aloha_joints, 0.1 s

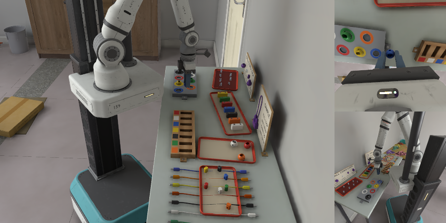R joints -74 25 138 -2 17 11, 155 332 92, 1 -1 -100, 90 -43 1, 26. Torso joints 522. Base. Camera 1222 -523 846, -68 47 -56, 57 82 0
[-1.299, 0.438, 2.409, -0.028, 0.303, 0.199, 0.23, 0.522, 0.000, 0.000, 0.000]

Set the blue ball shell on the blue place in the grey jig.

[-1.435, 0.470, 2.426, 0.009, 0.252, 0.422, 0.19, 0.522, 0.000, 0.000, 0.000]
